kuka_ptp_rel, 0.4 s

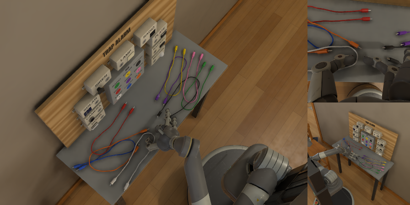R joints -104 97 -106 136 83 85 26, 530 230 17, 67 5 -74, 11 -99 4, 22, tips 0 -24 158, 30 124 157, 0 21 160, -30 125 156. Torso joints 498. Base. Camera 237 573 1490, 25 -29 -92, -70 -71 3

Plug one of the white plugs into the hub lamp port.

PTP_REL {A1 -0.91, A2 -5.78, A3 -2.54, A4 -0.02, A5 0.56, A6 1.51, A7 -12.39}
GRIP(22.0)
SET_ring({ring_x 0.0, ring_y -2.7, ring_z 3.2})
